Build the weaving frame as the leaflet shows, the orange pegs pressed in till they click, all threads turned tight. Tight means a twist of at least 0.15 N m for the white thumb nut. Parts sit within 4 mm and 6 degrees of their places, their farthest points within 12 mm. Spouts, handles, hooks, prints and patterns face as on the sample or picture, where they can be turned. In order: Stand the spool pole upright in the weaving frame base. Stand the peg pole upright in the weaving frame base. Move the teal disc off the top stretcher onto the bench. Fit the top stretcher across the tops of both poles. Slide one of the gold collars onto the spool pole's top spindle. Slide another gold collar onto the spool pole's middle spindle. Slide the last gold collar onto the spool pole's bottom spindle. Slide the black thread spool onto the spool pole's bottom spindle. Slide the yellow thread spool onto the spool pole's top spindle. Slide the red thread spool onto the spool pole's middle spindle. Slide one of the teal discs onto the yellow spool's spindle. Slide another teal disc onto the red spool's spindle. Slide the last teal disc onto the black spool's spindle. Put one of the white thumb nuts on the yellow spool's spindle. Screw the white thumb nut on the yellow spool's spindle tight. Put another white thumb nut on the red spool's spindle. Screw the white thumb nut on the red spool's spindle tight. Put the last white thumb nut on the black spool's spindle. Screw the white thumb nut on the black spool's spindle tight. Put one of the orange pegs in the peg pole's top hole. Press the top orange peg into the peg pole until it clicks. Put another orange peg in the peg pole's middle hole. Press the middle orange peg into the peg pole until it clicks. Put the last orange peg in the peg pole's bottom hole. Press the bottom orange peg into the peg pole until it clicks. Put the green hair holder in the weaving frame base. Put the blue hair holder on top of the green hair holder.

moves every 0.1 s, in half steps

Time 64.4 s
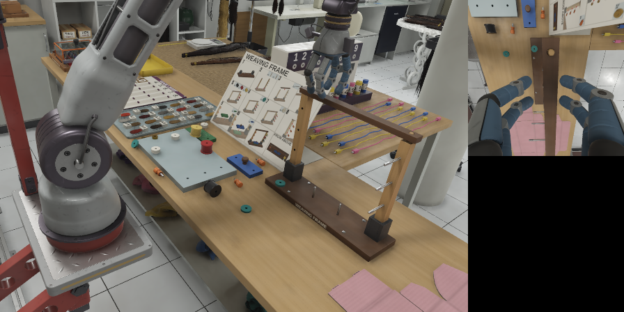C530 R563579475502600499579499561042t519471647i518529646m482529647r482471646e479501433

R451482462
R447488461
R456492469
R473494480
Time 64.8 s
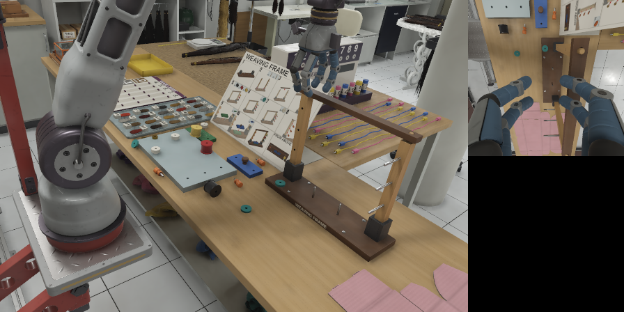C530 R553575468503600499579498561042t519471647i518529646m482529647r482471646e468495427

R489498491
hold
hold
hold
Rt500503500i500497500m500496500r500503500
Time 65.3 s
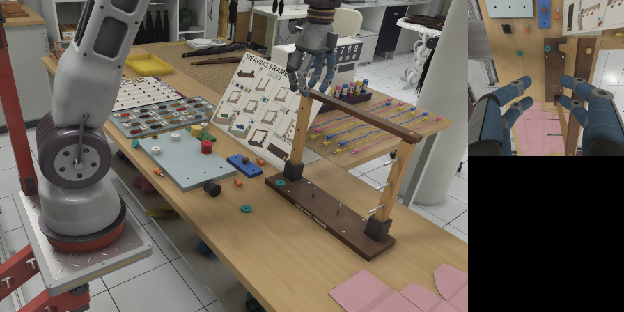C530 R552575467502600499579499561042t519471647i518529646m482529647r482471646e467494426

Rt500505500i500495500m500495500r500504500
Rt500505500m500495500r500504500
Rt500505500i500496500m500495500r500504500
Rt500505500i500496500m500495500r500504500
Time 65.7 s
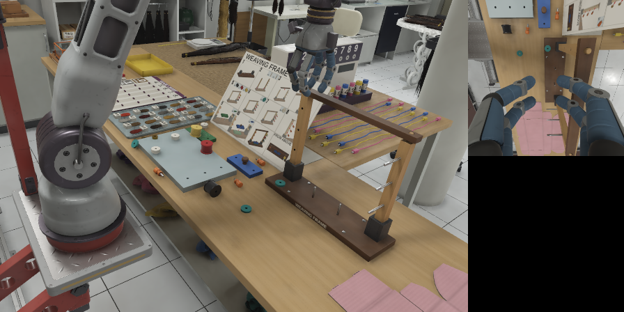C530 R552575467502600499579499561030t519478646i518524646m482523647r482476646e467494426

Rt500505500i500496500m500495500r500504500
Rt500505500i500496500m500495500r500504500
Rt500505500i500496500m500495500r500504500
Rt500505500i500496500m500495500r500504500
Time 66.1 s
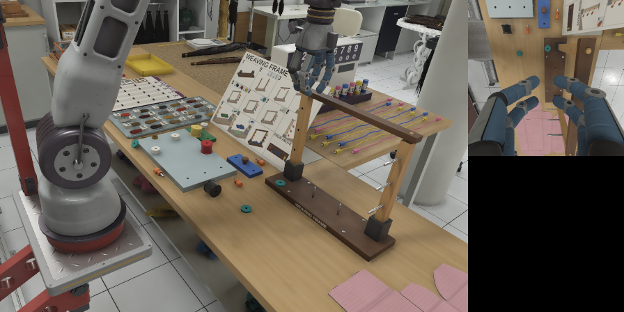C530 R552575467502600499579499561019t519484646i518519646m482517647r482480646e467494426

Rt500505500i500496500m500495500r500504500
Rt500505500i500496500m500495500r500504500
Rt500505500i500496500m500495500r500504500
Rt500505500i500496500m500495500r500504500
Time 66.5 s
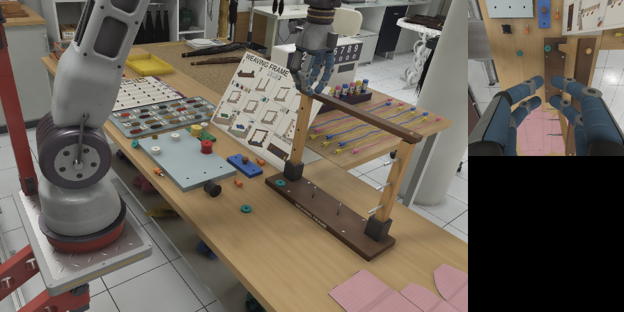C530 R552575467502600499579499561008t519490646i518514646m482512647r482485646e467494426

Rt500505500i500496500m500494500r500504500
Rt500505500i500496500m500494500r500504500
Ri500496500m500495500r500504500
Ri500495500r500504500
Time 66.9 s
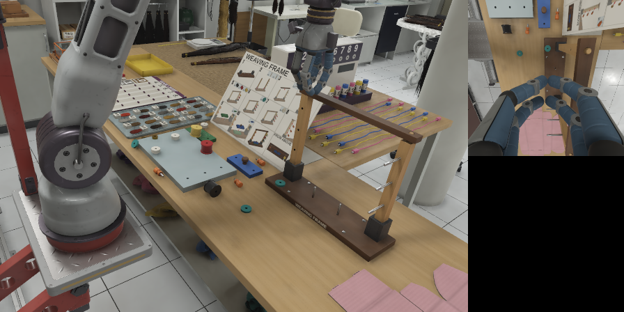C530 R552575467502600499579499561000t519496647i518510647m482505647r482489646e467494426

Ri500495500r500504500
Ri500495500r500505500
Ri500495500r500505500
Rt500503499i500496498m500495498r500503499
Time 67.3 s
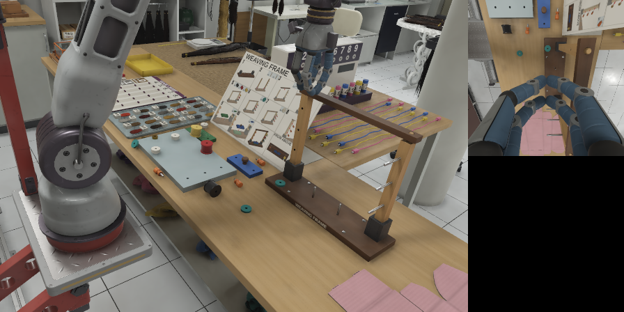C530 R552575467502600499579499561000t519495647i518508648m482506648r482492647e467494426

R503500499502502501500t500505498i500494497m500493497r500504498
R508500497502508501500t500504498m500494497
R520500489503520499500t500504498m500494497r500505497
R535498478505536498500t500504498i500494497
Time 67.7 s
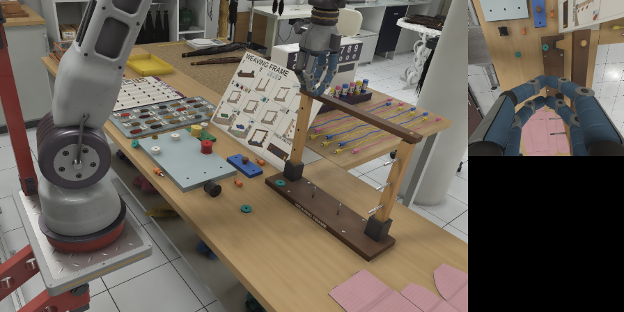C530 R555575465503600501585497552000t519495647i518508647m482504647r482492646e468494426

R550498467508550497500r500505498
R561498462510558497500
R563498461510562496500
R563498461510562496500r500505498
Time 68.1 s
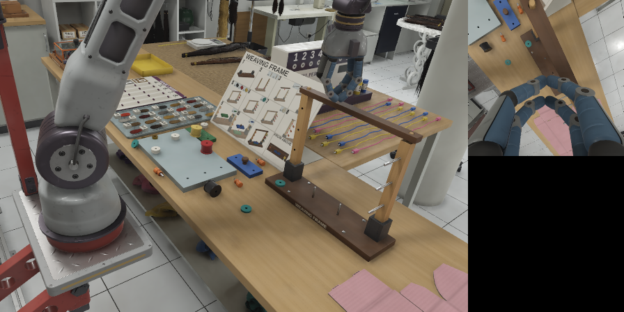C530 R568575457507600506599493511000t519495647i518508647m482504647r482492647e474497423

R564496459512562496500t500503498i500495498
R567498458512562496500
R564498459512562496500m500495498
R564498459512562498500r500504498
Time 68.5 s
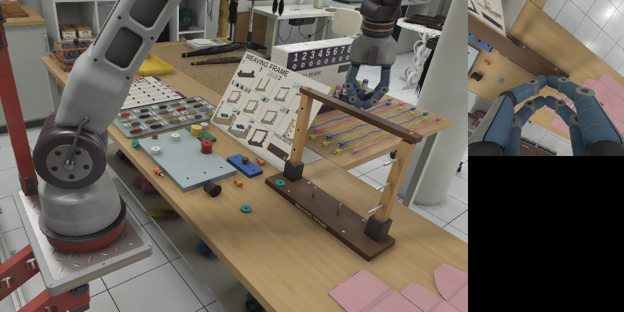C530 R582574449512599511593492464000t519495646i518508647m482504647r482492646e482500420

R567498458514562497500
R567498458516562498500
R562500460514556497500m500496498
R552508467512548496500
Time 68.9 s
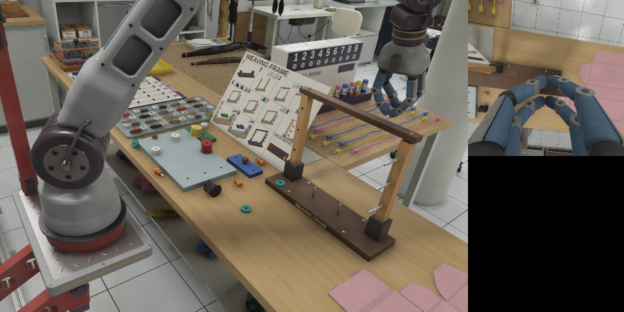C530 R596574440519597514569497428000t519495646i518508647m482504647r482492646e490505417

R538514477510534497500
R521524487504518500500t500503499
R509526495503508499500i500496498
R502524501
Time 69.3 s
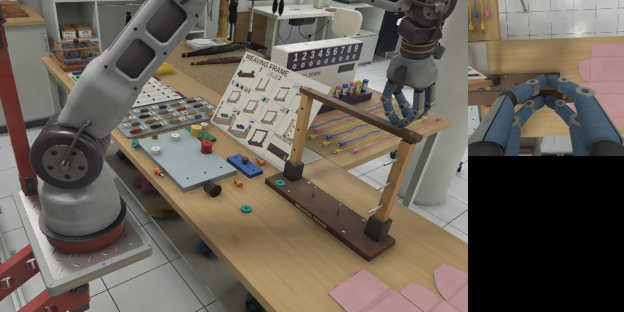C530 R600579438522596516559500419000t519495647i518508647m482504647r482492646e493507416

R500522500t500503498
R501524503
R503528503t500502498
R501528503r500504499
R501532503m500497499r500503499
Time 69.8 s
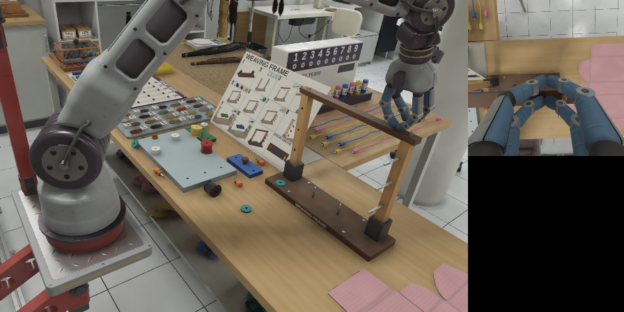C530 R600580437522596515559499419000t519494646i518507646m482504645r482492645e494507416

R501534503
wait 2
R501530503
R501524503
R499510502
R496494500
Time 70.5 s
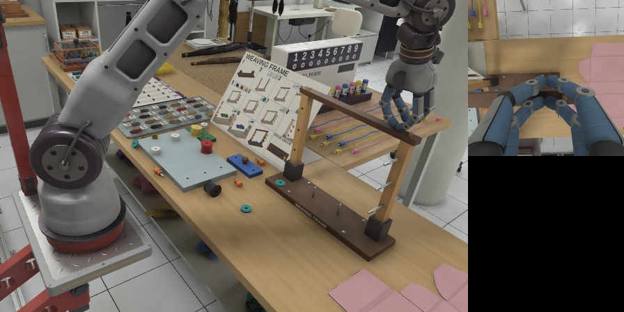C530 R600581437521597515559500419000t519494646i518507646m482504645r482492645e494507416

R486480492
R475468483
R461468473
R455478468
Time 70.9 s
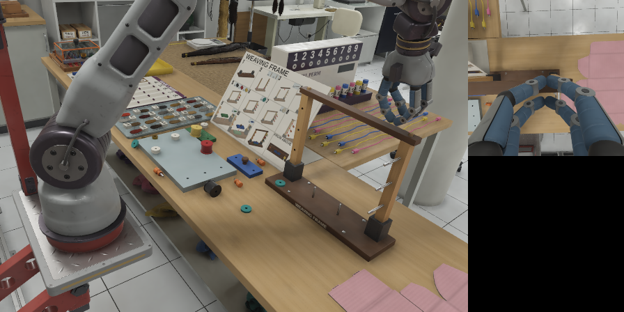C530 R595575434522596515559500419000t519494646i518507646m482504646r482491646e488503414

R464486472r500504499
R480492485
hold
R498500499
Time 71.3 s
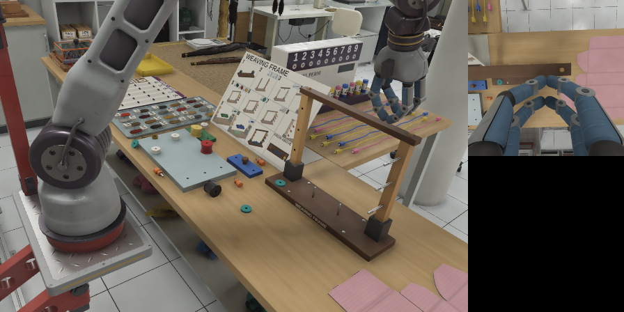C530 R590573430522596516559500419000t519494646i518507646m482505646r482492646e483500412

R500502500
hold
Rt500502499i500497499r500503499
Rt500492504i500507503m500507503r500493503
Rt500471507i500529507m500526506r500471507
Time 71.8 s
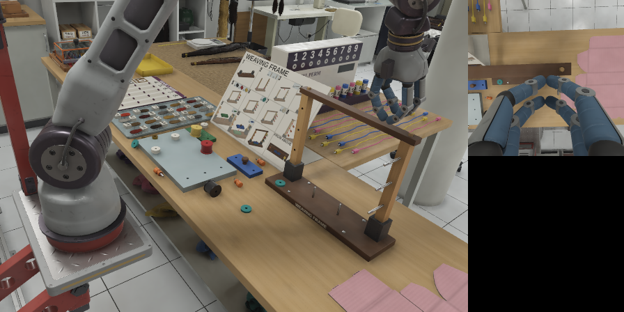C530 R590573430522596516559500419004t519490648i518511648m482508647r482488647e483500412

Rt500450505i500544505m500553505r500455505
Rt500444498i500551501m500559500r500453501
Rt500461494i500543494m500540496r500459494
Rt500479494i500527493m500524493r500473494
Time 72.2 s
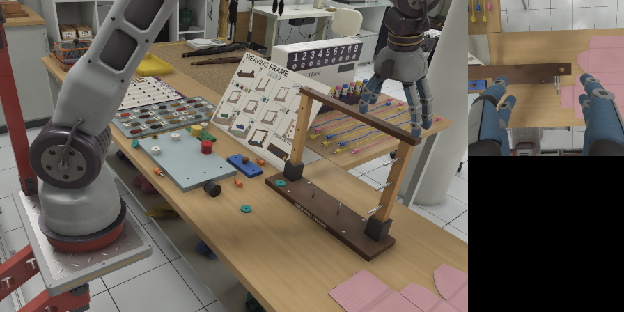C530 R590573430522596516559500419120t519430648i518567650m482566650r482435650e483500412

Ri500513495r500486496
hold
Rr500499499
R497500501498498499500t500511500i500497500m500497500r500503500
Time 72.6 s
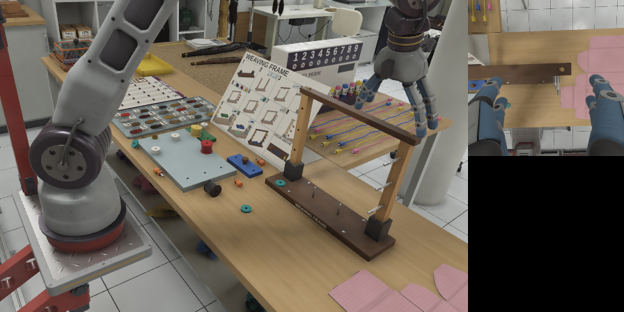C530 R590573430522596515559500419126t519426646i518574647m482574646r482426647e483500412

R489500506498492499500t500515500i500493500m500493500r500507500
R472498516496480498500i500490500m500490500r500509500
R444498531493464497500t500507500i500490500m500490500r500510500
R421500545489450495500t500505500i500490499m500490500r500510499
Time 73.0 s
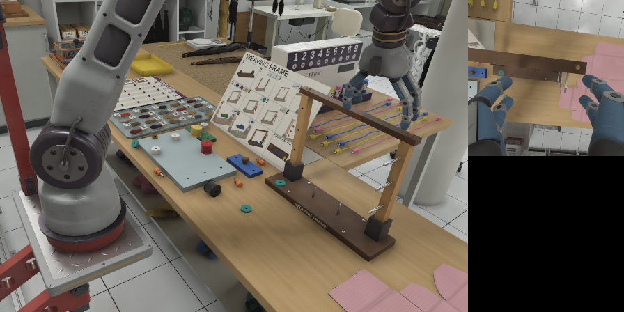C530 R581573435521597515574495433105t519441647i518562647m482562647r482438647e477497413

R410504552487440495500t500504500i500490499m500490500r500510499
R406506555487436495500t500504500i500490500m500489500r500510500
R406506555487434495500t500504500i500490500m500489500r500510500
R410510556487434495500t500506500i500489500m500488498r500511500
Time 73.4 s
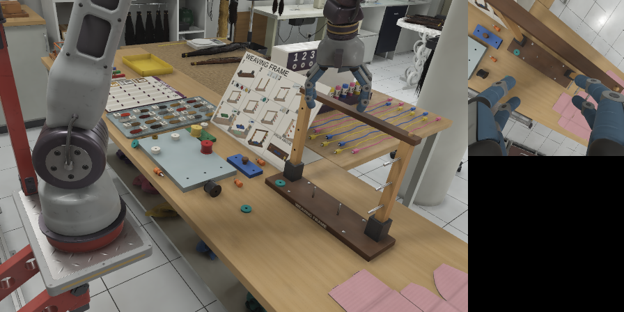C530 R561575447518597515596486475087t519447647i518550647m482549647r482450647e462491415

R413514555490436494500t500507500i500488495m500488494r500511495
R413516553490436494500t500508500i500488490m500488489r500511490
R415518554489434495500t500508497i500489486m500490486r500511486
R419520555489434495500t500508494i500490489m500490490r500510489
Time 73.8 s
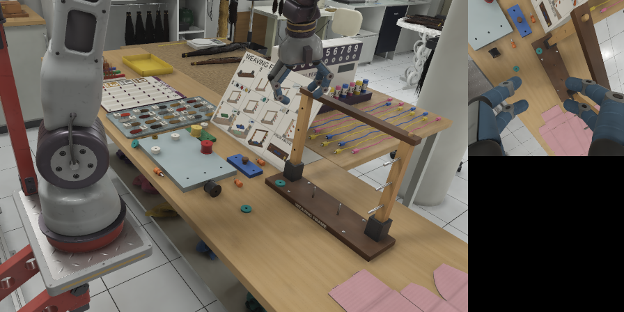C530 R542578459515598515595481525060t519457645i518534635m482533634r482466635e450488415

R420522554492434494500t500508490i500491493m500491494r500510493
R422524552492434494500t500508488i500490497m500490498r500510497
R424526553491434496500t500509490i500494499m500494499r500506499
R426528554491434496500t500509494i500495500m500496500r500505500
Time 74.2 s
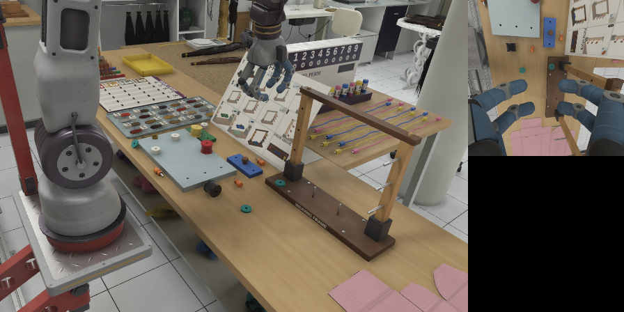C530 R525584470512598514571481568040t519469632i518524631m482524630r482476631e443487415

R427530552493434495500t500508498m500498500r500503500
R429532553493434497500t500506499
R430532554493434497500t500505500
R432534554493434497500t500505499i500498499m500498499r500502499
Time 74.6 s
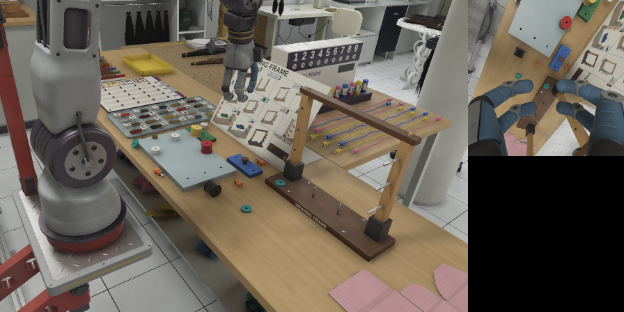C530 R510591481509599513528485595030t519477631i518522631m482522630r482478631e441487416

R431536552493434497500t500506498i500494497m500494497r500506497
R433538553493434497500t500501500i500500501m500500501r500499500
R432540554494434500500i500502501m500502501r500498501
R434542555494434500500
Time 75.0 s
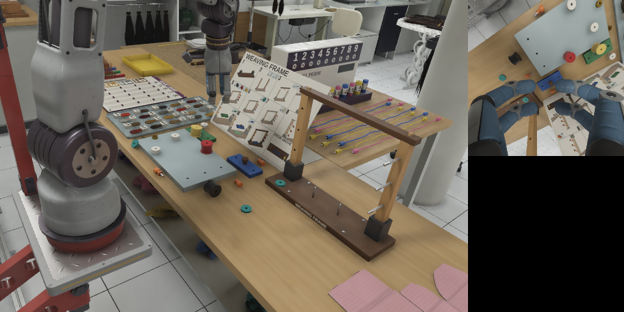C530 R495599493504599511479490597026t519479630i518521631m482521630r482479630e442487421

R436544556494434498500
R436546556494434498500
R436548556494434500500
R435550558494434500500
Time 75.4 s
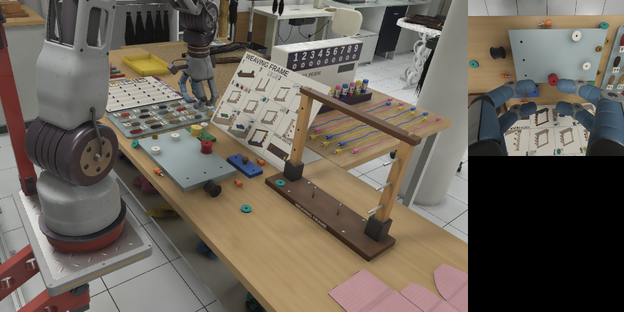C530 R481609505501600507435496576028t519478631i518522631m482522630r482478631e444489432

R435552560494434498500
R435554560494434498500
R435558560494434500500
R436560562496434500500
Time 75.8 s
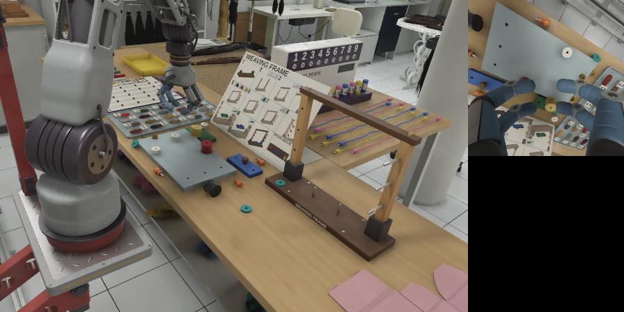C530 R466621518500600502406500535028t519478631i518522631m482522630r482478631e444494447

R435564564497432501500
R435566564498432499500
R434570566498434499500
R436568562498436499500
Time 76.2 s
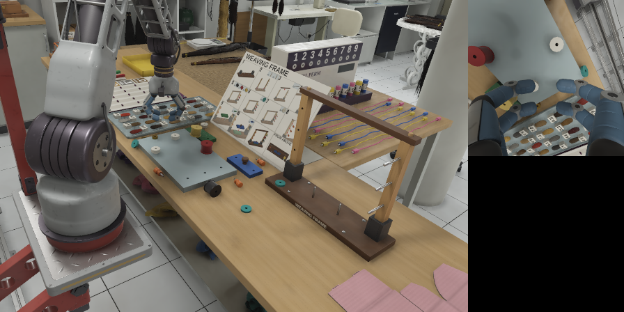C530 R452636531500600500401500486028t519478631i518522631m482522630r482478631e442503465

R441566560500442500500
R452554548500454500500
R471536529500470500500
R486516514502486501500
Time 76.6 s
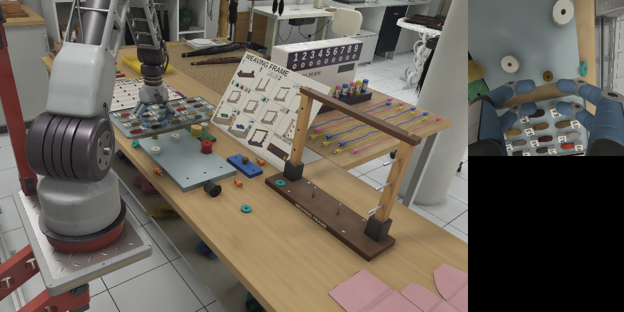C530 R444646540501600499410500457028t519478631i518522631m482522630r482478631e437512477

R496506505502496501500
R499500502
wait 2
R498508499
R498518499
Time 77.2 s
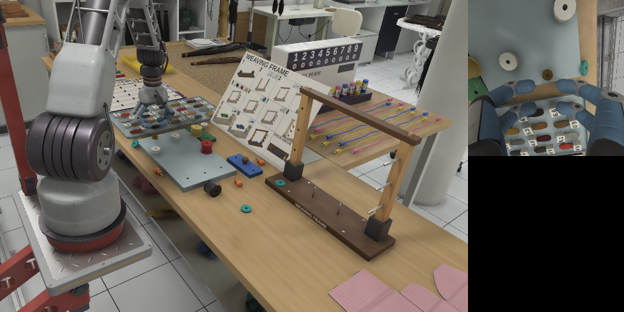C530 R443647540501600500410500456028t519478631i518522631m482522630r482478631e437513478

R496532498
R497540497
R499538497
R501530498
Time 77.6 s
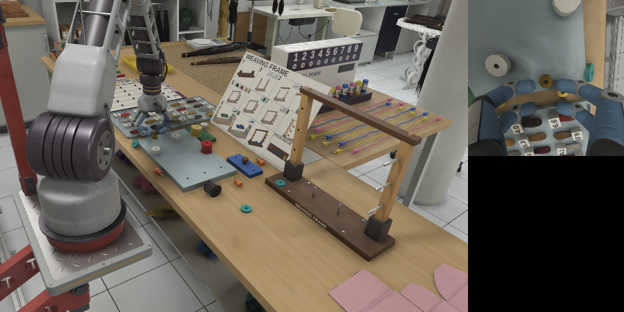C530 R443654540500600500410500456028t519478631i518522631m482522630r482478631e437516482

R500520500
R500510500
hold
hold
Rt500502500i500498500m500499500r500502500
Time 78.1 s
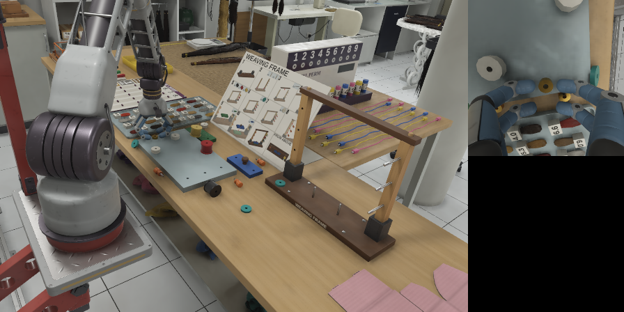C530 R443657540500600500410500456028t519479631i518522630m482522630r482478631e437518484

Rt500505500i500495500m500495500r500505500
Rt500505500
Ri500495500m500495500r500505500
Rt500502500i500495500m500495500r500505500
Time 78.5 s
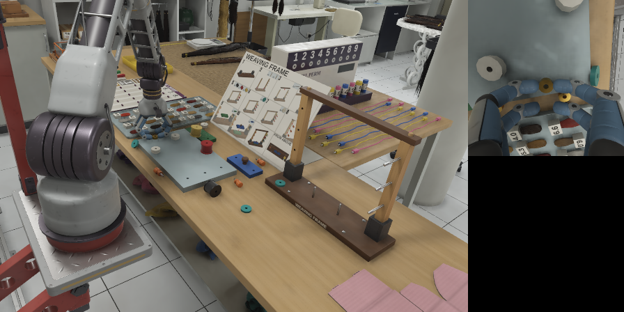C530 R443657540500600500410500456017t519484630i518517630m482517630r482483631e437518484

Rt500502500i500495500m500495500r500505500
Rt500498500i500501500m500495500r500505500
Ri500501500m500495500r500505500
Rm500495500r500505500
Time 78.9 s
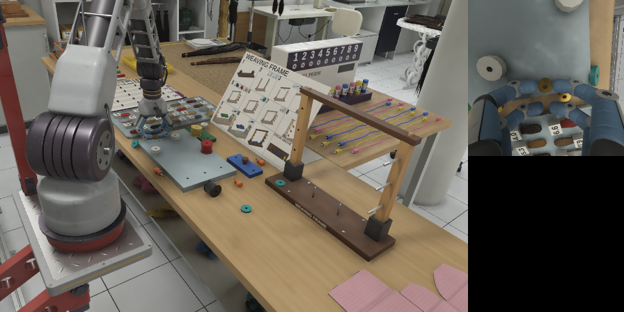C530 R443657540500600500410500456018t519482630i518516630m482511630r482489631e437518484

Rm500495500r500505500
Rm500495500r500505500
Rm500495500r500505500
Rt500504500i500497499m500498499r500502499
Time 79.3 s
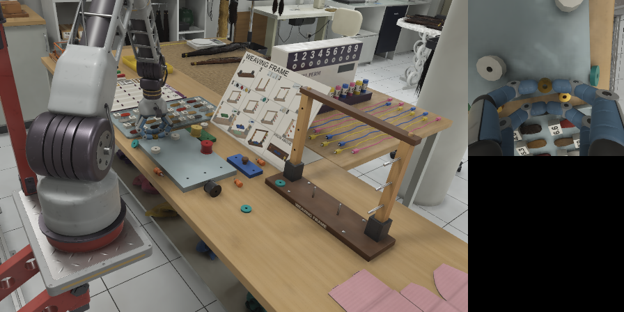C530 R443657540500600500410500456018t519482630i518516630m482507631r482494631e437518484

Rt500504499i500496499m500498498r500502498
Rt500504499
Ri500496499r500503498
Rm500498499
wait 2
R500500500
R500496500
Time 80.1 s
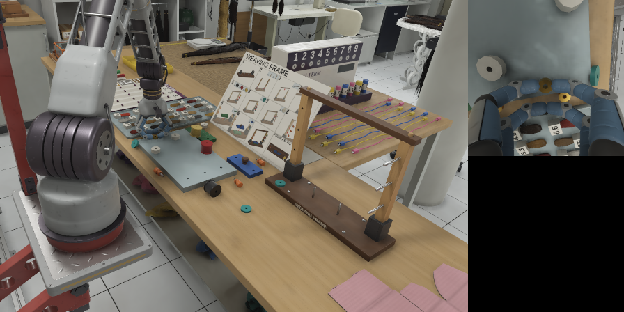C530 R443657540500600500410500456015t519484631i518515631m482507630r482494630e437518484

R500488500
R502476501
R510462497503504499500
R522452494505512498500
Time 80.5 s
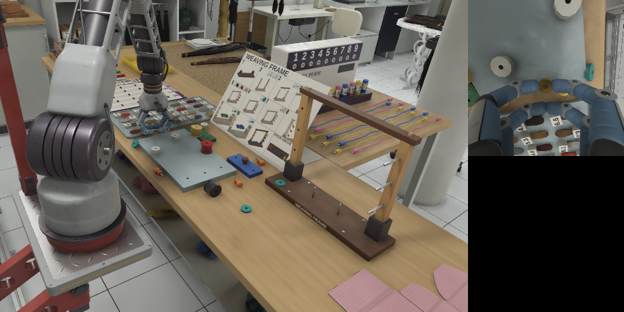C530 R444650539501600501409501458015t519484631i518515631m482507630r482494630e438515480

R548458489509528495500
R571468484514542493500
R588476475518552492500
R594480471522556494500
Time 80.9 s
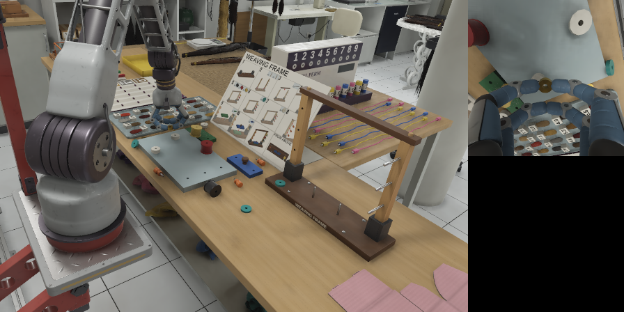C530 R460644536507599511401509490015t519484631i518515631m482507630r482494630e443508472

R595482468523558496500
R592482466525558497500
R588482465523558501500
R585482461524556504500
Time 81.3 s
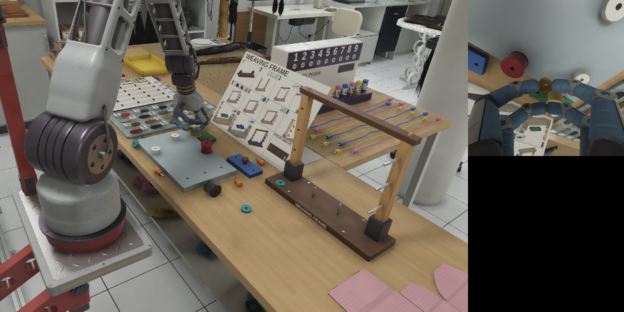C530 R480640529515596524406506534015t519484631i518515631m482507630r482494630e450503463

R584480459526556506500
R583480456527556507500
R584480454527556507500
R585480451527554507500
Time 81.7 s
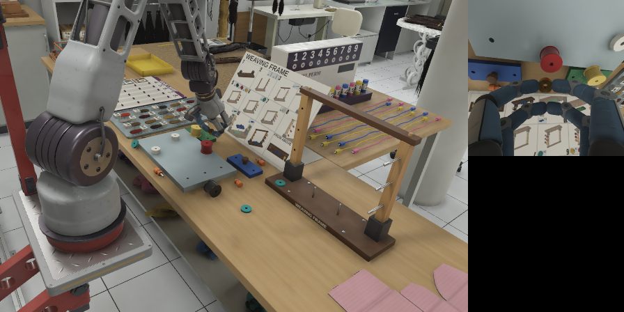C530 R497635520522591536428490569015t519484631i518515631m482507630r482494630e456500454

R587480447530556506500
R589478441531556504500
R592474434531558504500
R593476430531560504500
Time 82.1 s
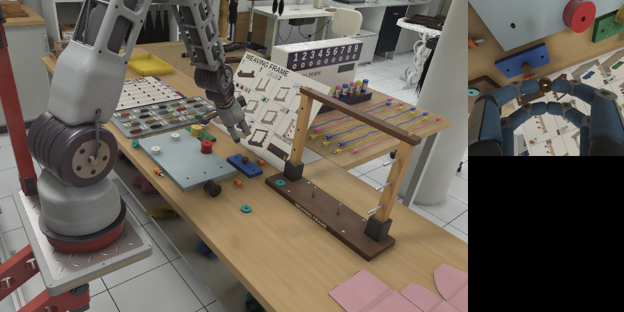C530 R517630507536583543464469588015t519484631i518515631m482507630r482494630e462497445

R590476427533558503500
R588478423535558504500
R582476421539556505500
R577478423541554506500
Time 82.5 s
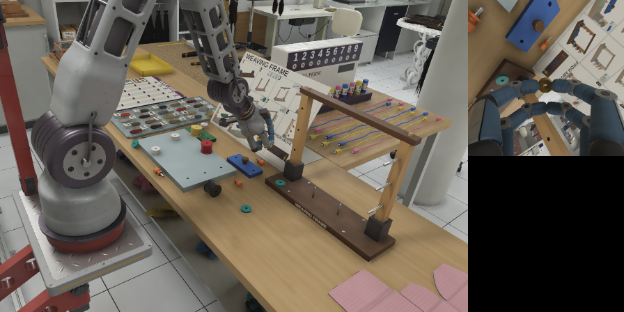C530 R535625491552572546503444583015t519484631i518515631m482507630r482494630e467496436

R572476424543550507500
R569478422546548510500
R565476421549546512500
R560478421549544512500
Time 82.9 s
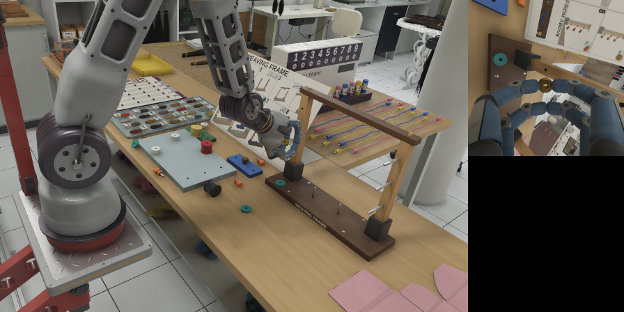C530 R550620475563560549533422553015t519484631i518515631m482507630r482494630e472497428

R556480421552542510500
R552480420554540511500
R548478420555538514500
R545478421557534515500
